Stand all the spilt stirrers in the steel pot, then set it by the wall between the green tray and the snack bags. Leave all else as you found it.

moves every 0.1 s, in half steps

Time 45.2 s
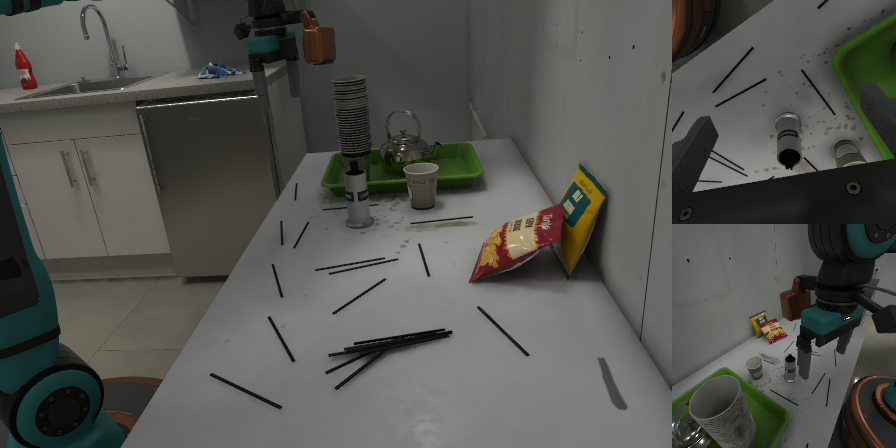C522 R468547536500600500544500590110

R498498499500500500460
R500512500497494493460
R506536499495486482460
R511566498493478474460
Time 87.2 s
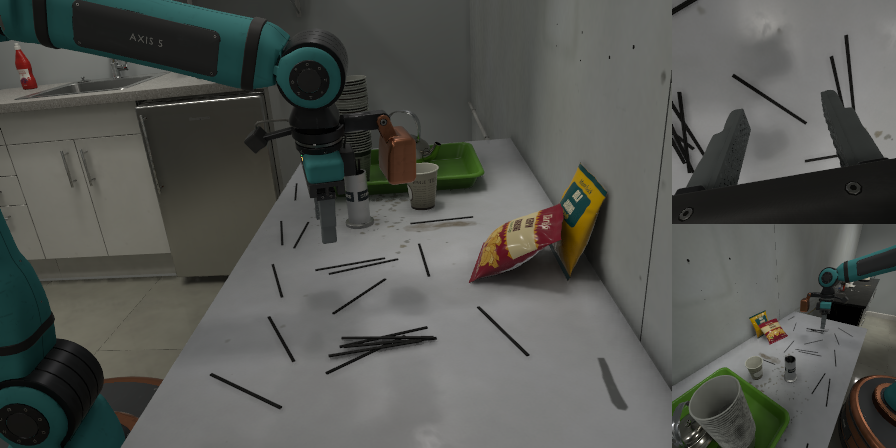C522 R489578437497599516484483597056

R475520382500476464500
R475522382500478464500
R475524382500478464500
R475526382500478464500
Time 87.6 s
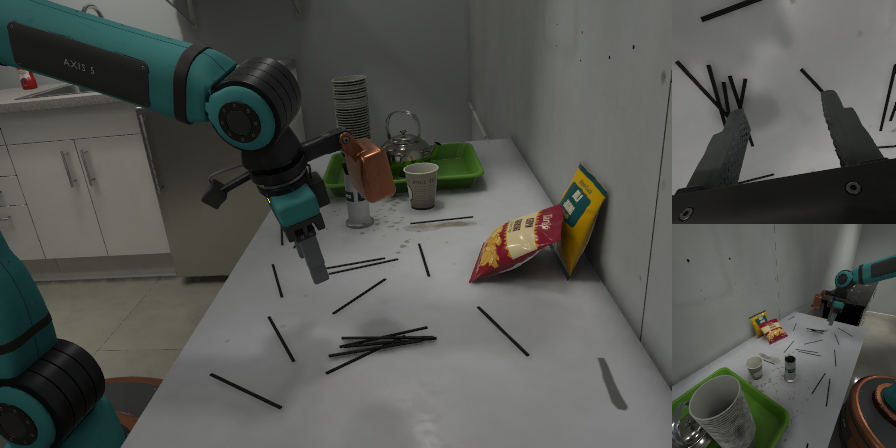C522 R484582415517597519466488593056

R477528383500478464500
R478530386500478464500
R482534401500478464500
R487534422499480466500
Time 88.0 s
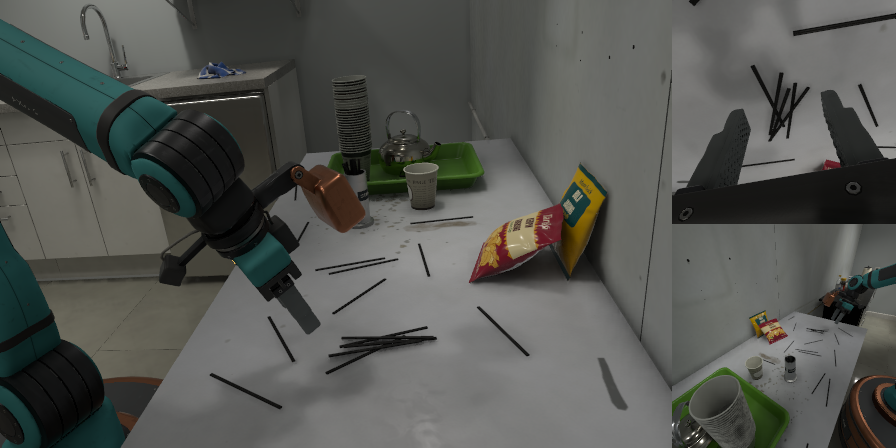C522 R481588396535591524451496587056

R493524452498486477500
hold
hold
hold
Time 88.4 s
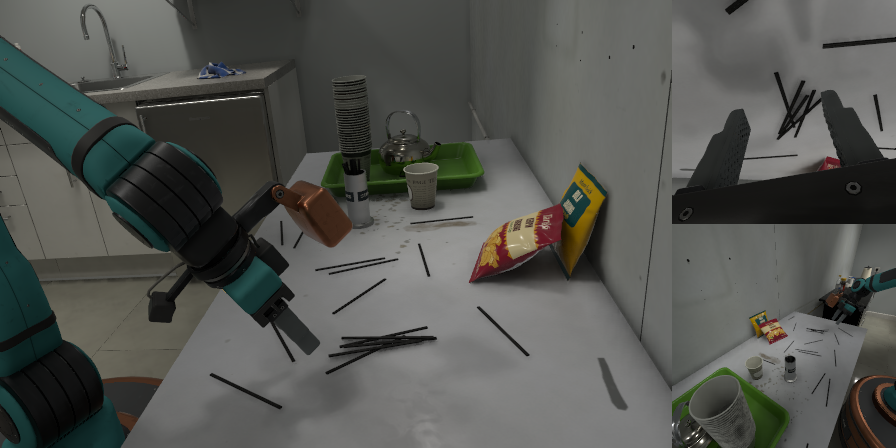C522 R481590392541588525447500585056

hold
hold
R499498502
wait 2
R513510521503512492460
R525522538506524484460
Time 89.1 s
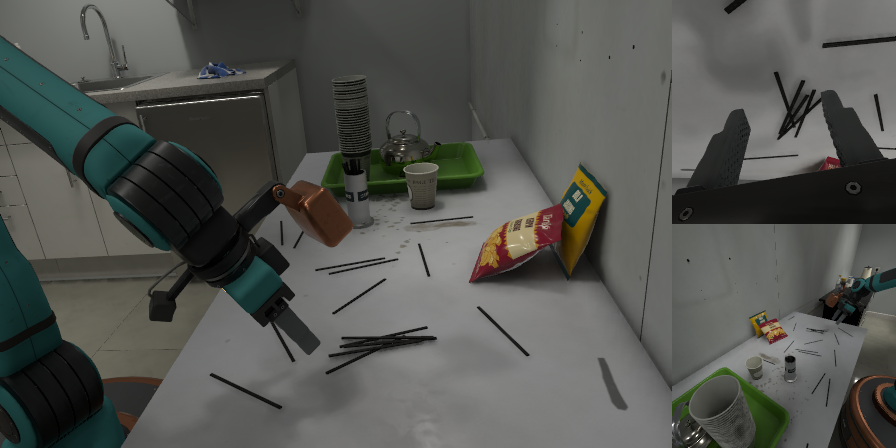C522 R481591392542588524449500586050

R531536550507532478463
R529542546508534477500
R522548536508534477500
R515548524508536477500
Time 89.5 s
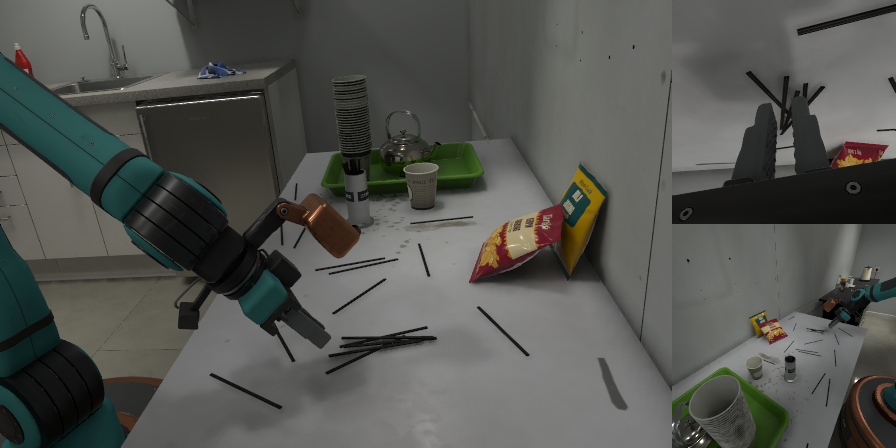C522 R487599401557580518468501595013

R508538513507536476500
R504526505507534478500
R503512502503522485500
R509506501
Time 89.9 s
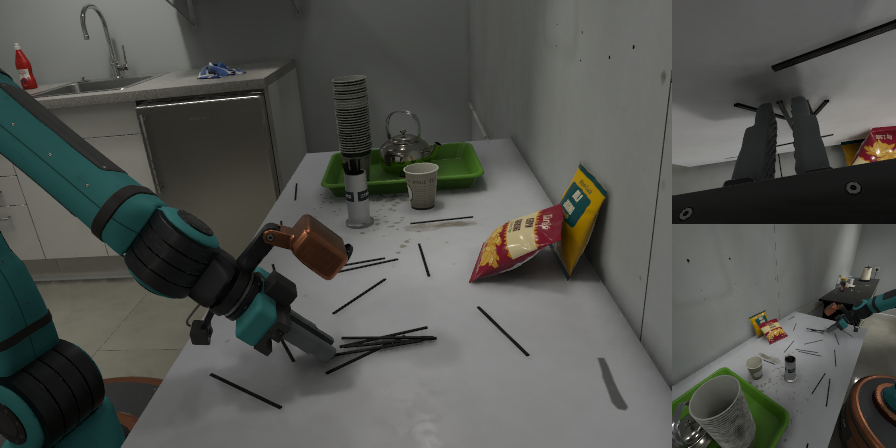C522 R488604402569571509487500599013

R516500501499502497500
R522498503
R519498503
R515498503
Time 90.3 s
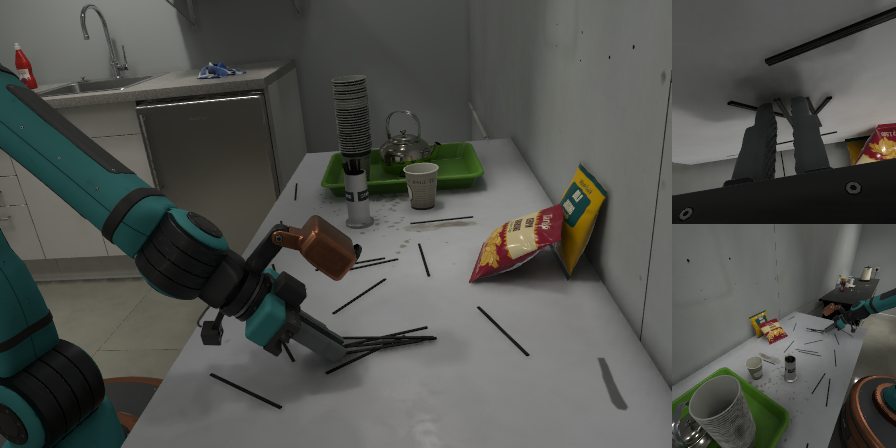C522 R492605403570571508488500599013

hold
R502498501
hold
R499500502500500500493
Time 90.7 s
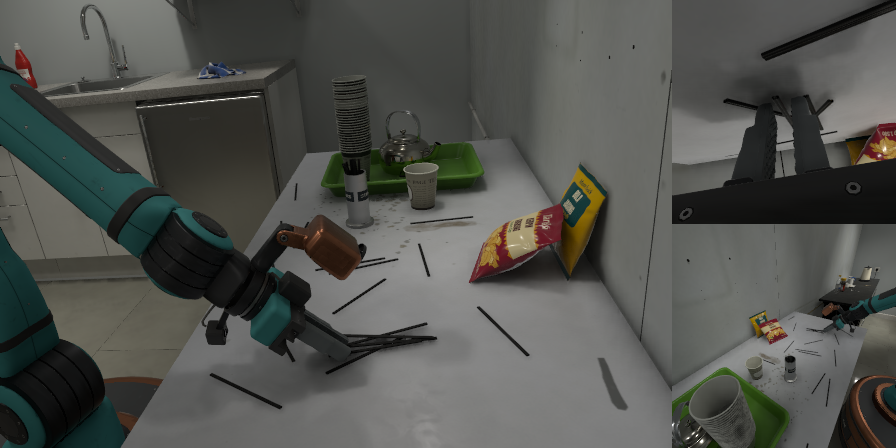C522 R493605403570571508488500599013

hold
hold
hold
hold
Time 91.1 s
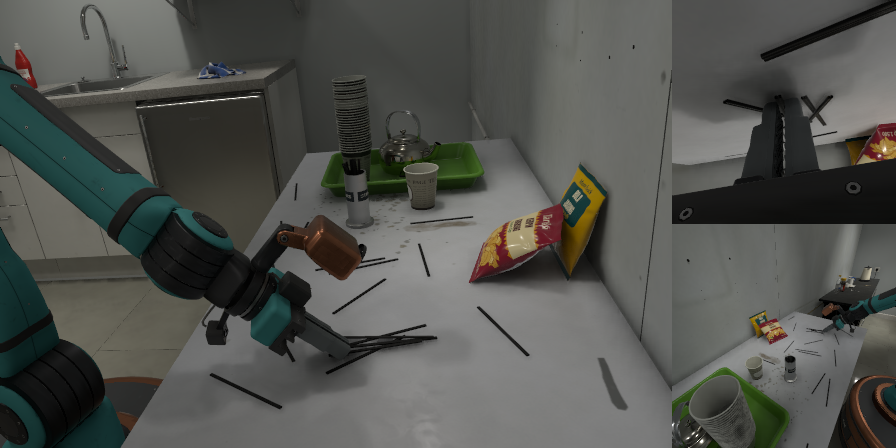C522 R493605403570571508488500599004

hold
hold
R499486504503504509500
R500476507505506518500
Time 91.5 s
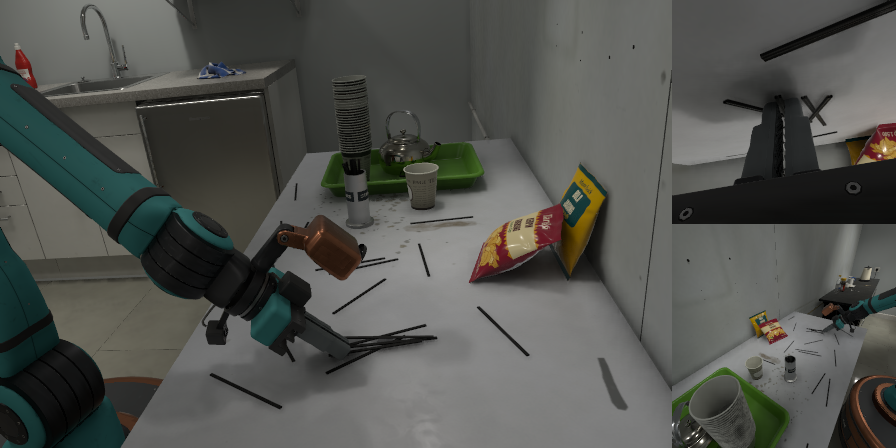C522 R493605403570571508488500599004

R502466508507508526500
R503468507505510528500
R504470508505510528500
R504470508505510528500
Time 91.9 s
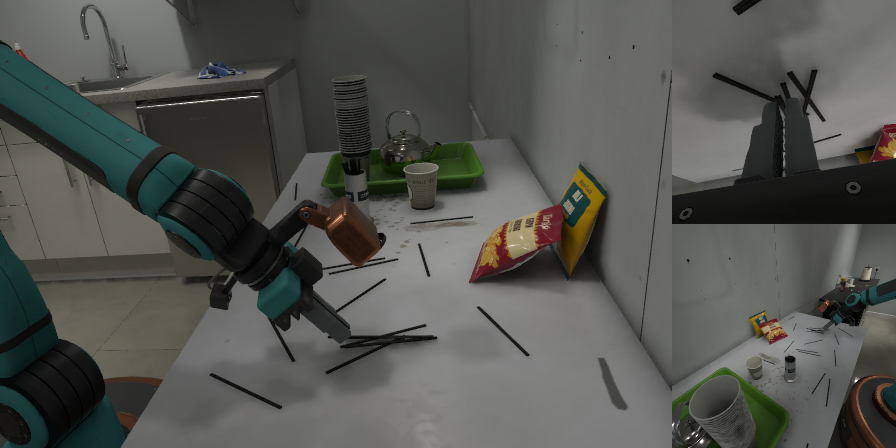C522 R494599404557582508495494600004

R504470508505510528500
R506470506505510528500
R507468507507510526500
R508462510507508526500
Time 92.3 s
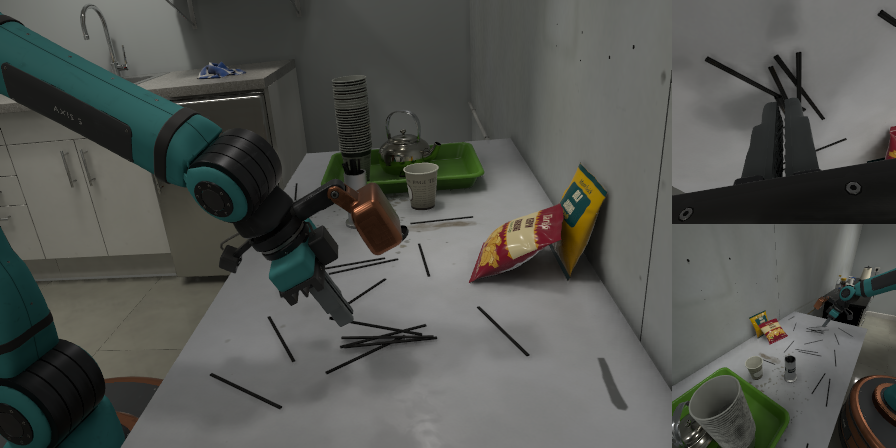C522 R495594406543590507503491600004

R505450521507508526500
R504440537505508528500
R500426560505510528500
R498420583507510526500
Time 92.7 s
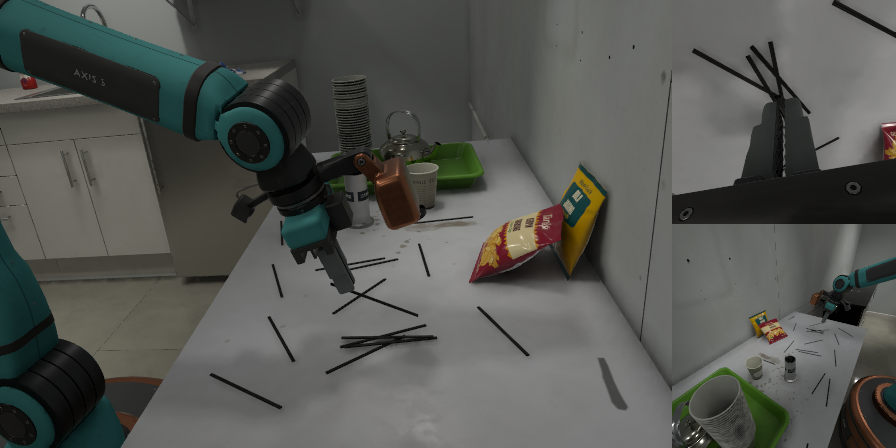C522 R496584411527596509510488599004

R494420599507508526500
R492426608508508527500
R493432611508508527500
R495438612508508527500
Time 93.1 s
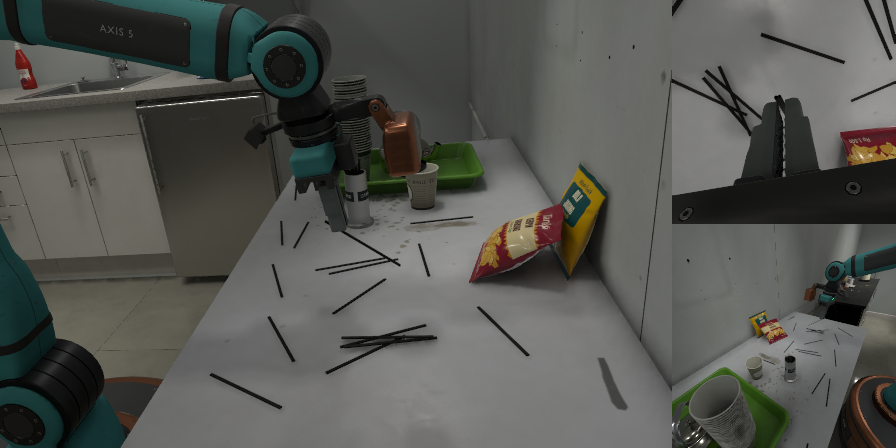C522 R495571430511599511518487597004

R494442614508508527500
R495446615508508527500
R495450615508510527500
R496454613508510527500
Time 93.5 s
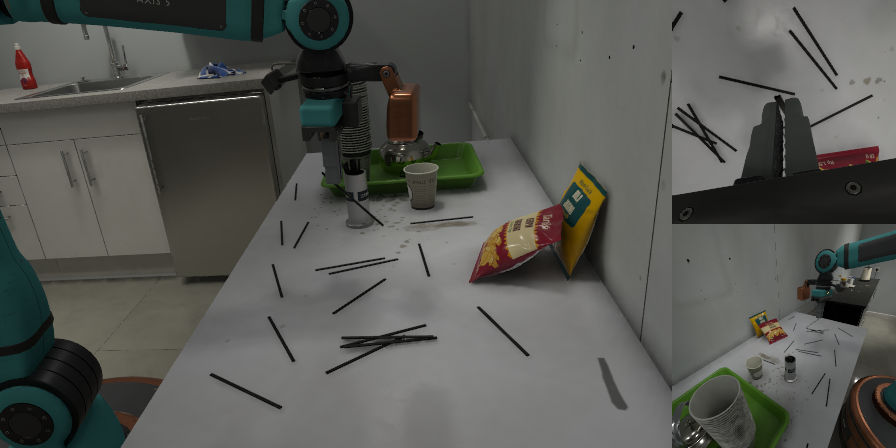C522 R494561450495599515526487596004

R496458613508510527500
R496458613510508528500
R498462614510508528500
R498464614510508528500
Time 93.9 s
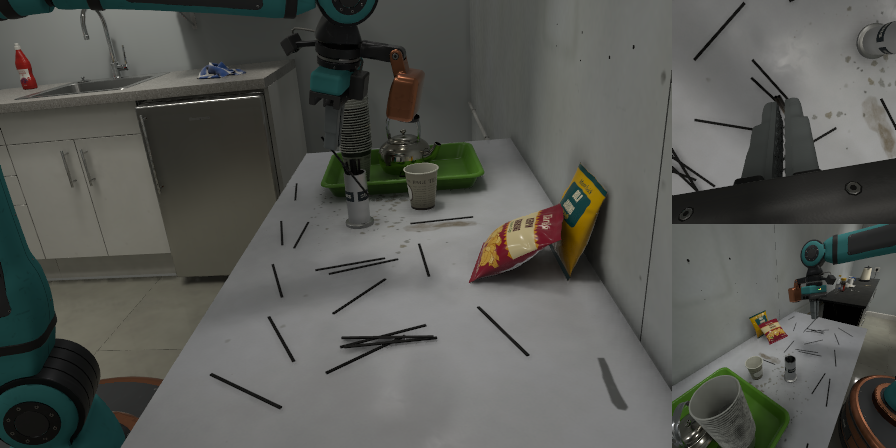C522 R494554470480596519534488593004

R500468615508508527500
R501472614508508527500
R504478602508510527500
R508486585508510527500
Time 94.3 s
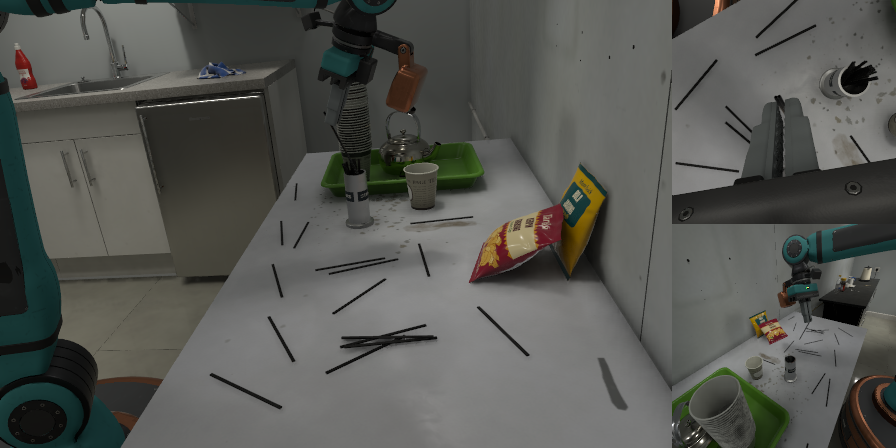C522 R494549491465591524541491591004

R505492554507506519500
hold
hold
hold
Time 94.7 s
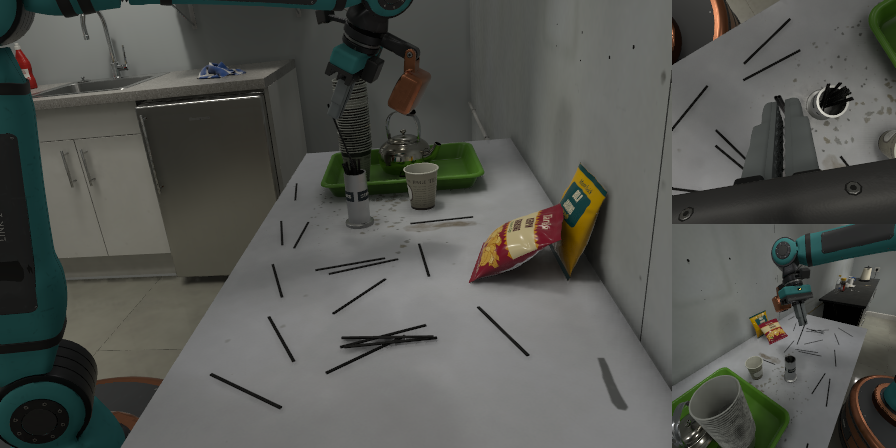C522 R495548497458587527544493590004

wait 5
R497496498
hold
hold
R498498499
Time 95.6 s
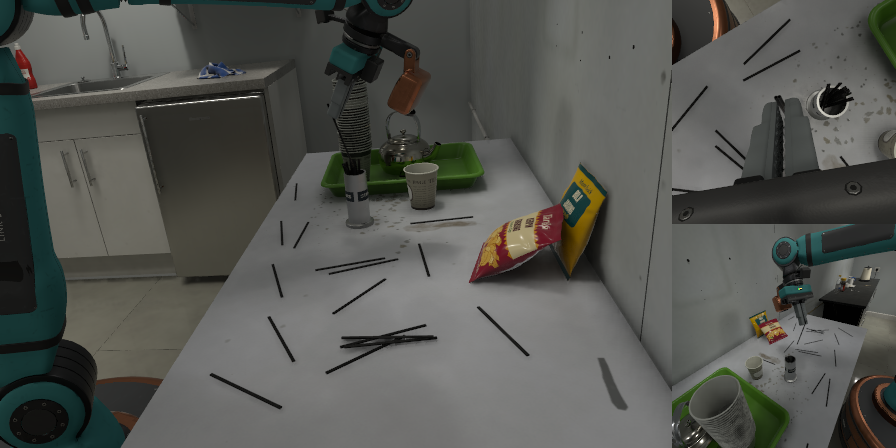C522 R495548497458587528544492590004

hold
R504502515502504508500
R517508543506508523500
R531514562510512536500
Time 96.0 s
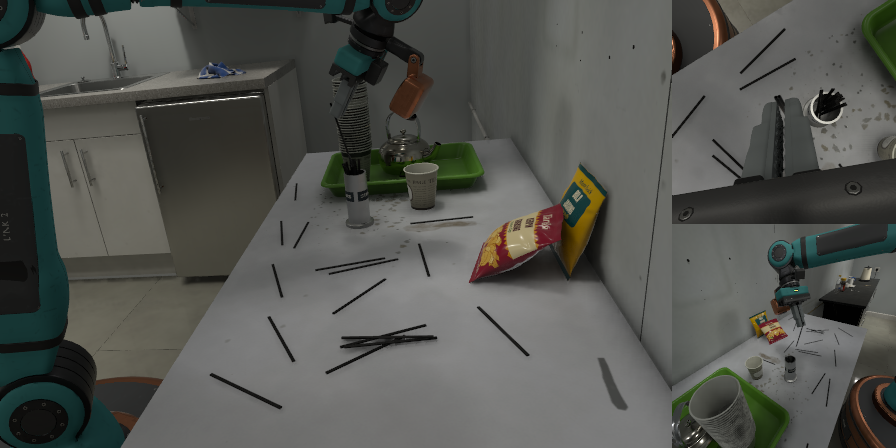C522 R497549502452582531547494588004

R539514564511514541500
R528512548508512534500
R514514529
R501528513
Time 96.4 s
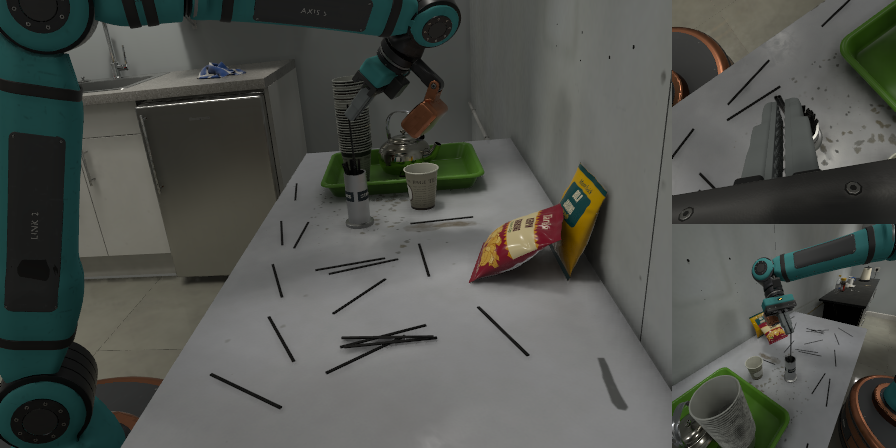C522 R502552510440571537553500585004

R497544505
R497562501
R498572499
R498572499
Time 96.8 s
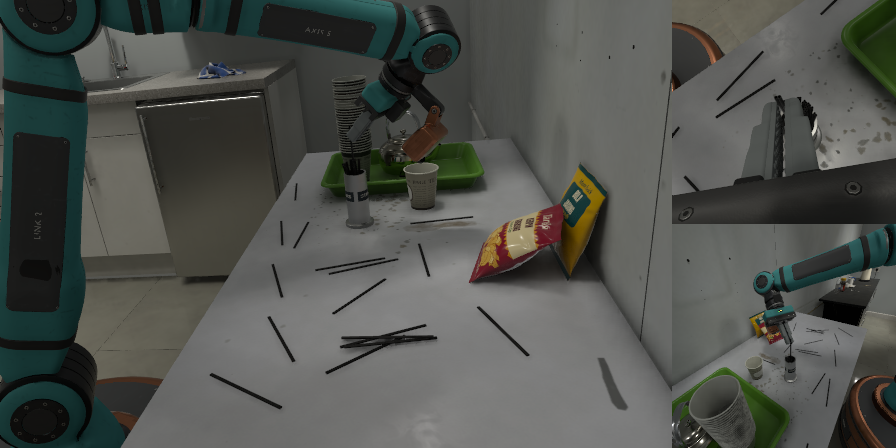C522 R502564510440571537553500585004

R498562499500500500500
R498542499500500500516
R498520499
hold
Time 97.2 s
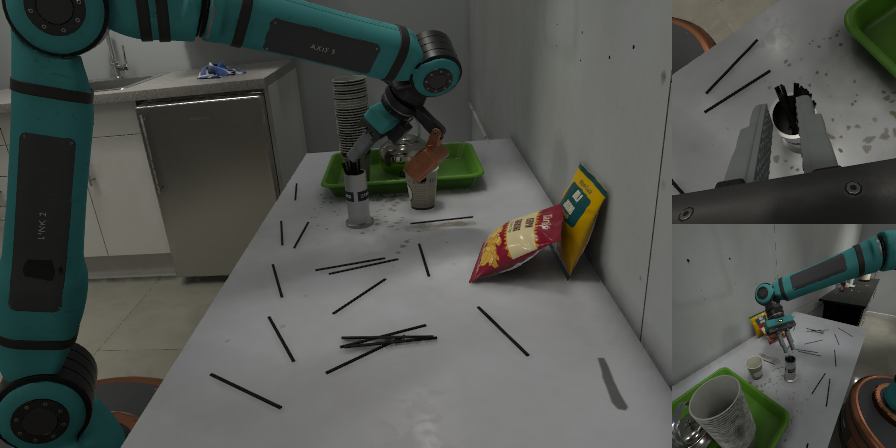C522 R502571510440571537553500585020

hold
hold
hold
hold
R494490477501492488536
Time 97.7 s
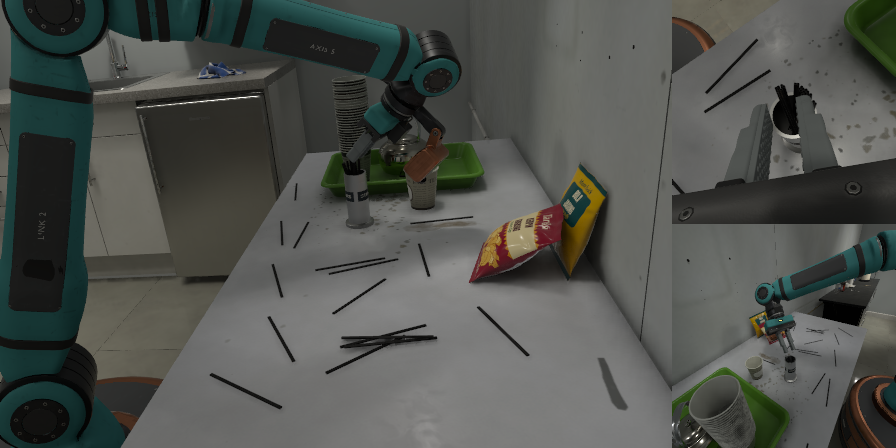C522 R502571510440571537553500585020

R489484452500484476500
R481484417499476466500
R478492396498476463500
R477502383500474464500
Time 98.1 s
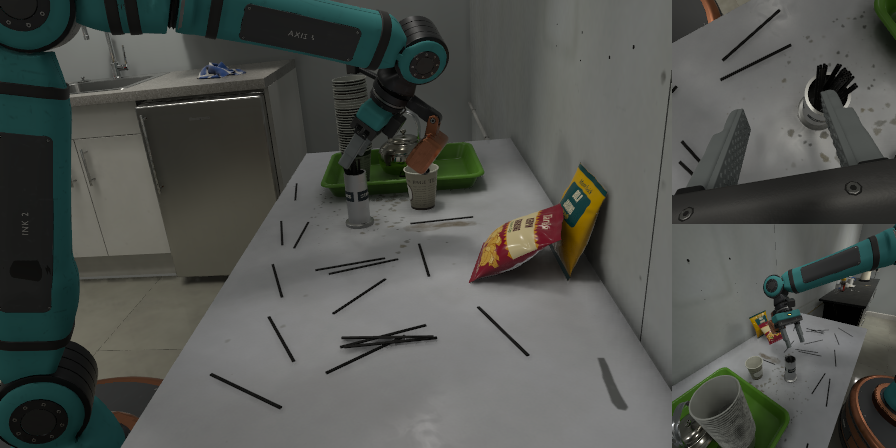C522 R500570498449580531541492591056

R476506381500476464500
R476510381498474463500
R476512381498476463500
R476514381497474464500
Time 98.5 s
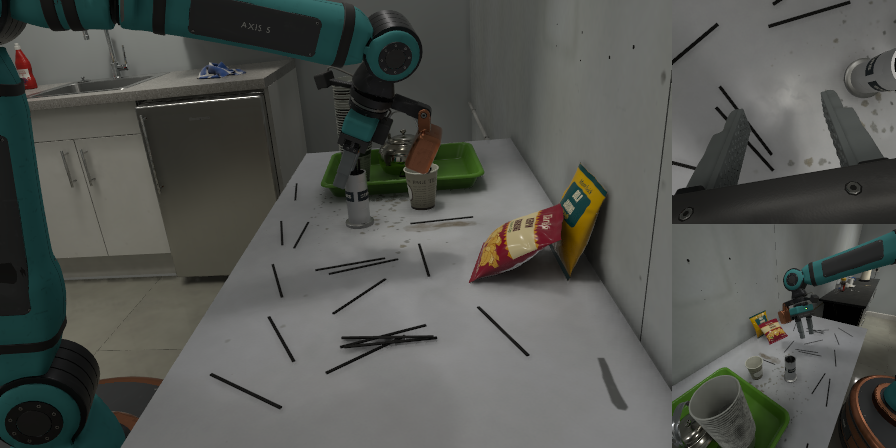C522 R496571477464590524524484596056

R475516382497474464500
R475516382497474464500
R474516381498476463500
R474518381498476463500
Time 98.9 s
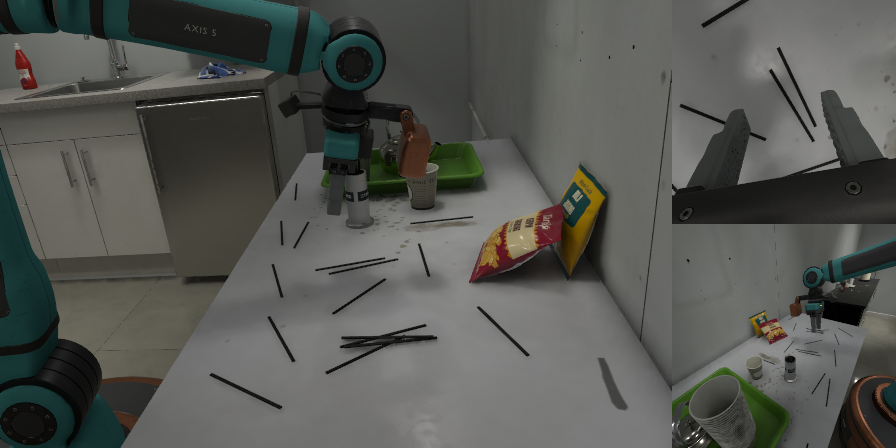C522 R492575455481596520505481598056

R475518382498476463500
R475520382497474464500
R475520382497474464500
R475522382498476463500
